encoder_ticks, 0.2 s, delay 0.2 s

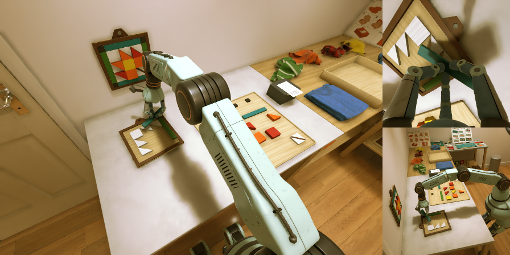R joints -4 54 45 11 74 62, 642 92 76, -5 19 -98, 48 -86 -19, 14, tips 0 -12 145, 15 6 146, -15 7 146. Torso joints 221. Base. Camera 45 177 664, 58 -27 -77, -43 -90 0
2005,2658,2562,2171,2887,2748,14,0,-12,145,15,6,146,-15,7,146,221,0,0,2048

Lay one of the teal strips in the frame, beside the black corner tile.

1961,2744,2447,2207,2905,3015,0,0,-12,144,9,6,143,-9,6,143,221,0,0,2048
